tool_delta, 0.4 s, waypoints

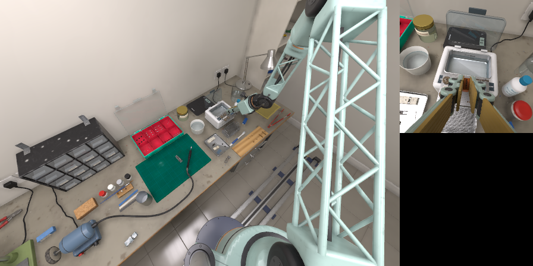R 224 814 753, -40 79 46, 76 1 65, 13. Base. Camera 1758, 0 83 56, 100 0 0

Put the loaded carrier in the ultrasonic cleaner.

R566503555498501501487
